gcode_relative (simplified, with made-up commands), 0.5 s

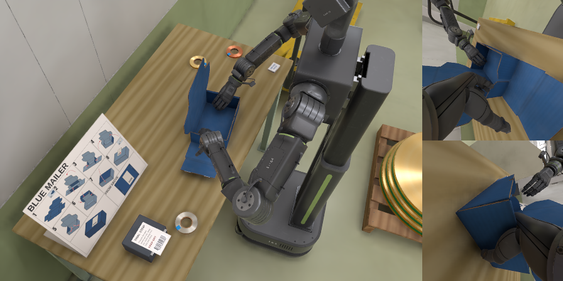R 417 -90 19, 48 6 -87, -4 100 5, 32, tips 13 18 104, 17 63 105, 3 63 105, -10 63 102, -23 65 92. L 398 202 109, 47 9 -88, 2 99 12, 74, tips 13 4 105, 17 -83 106, 4 -82 105, -11 -83 102, -23 -80 90. Base. Camera 114 932 1328, 18 -52 -83, -94 -33 1

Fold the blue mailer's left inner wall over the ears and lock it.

T1 G91 G1 X-0.2 Y0.4 Z0.1 A0.0 B0.0 C0.0 S33.2
T1 M100 (thumb) -0.5 -2.6 0.1
T2 G91 G1 X-8.8 Y101.8 Z-22.8 A-1.9 B17.9 C6.6 S75.0
T2 M100 (little) -0.5 -0.9 -0.6
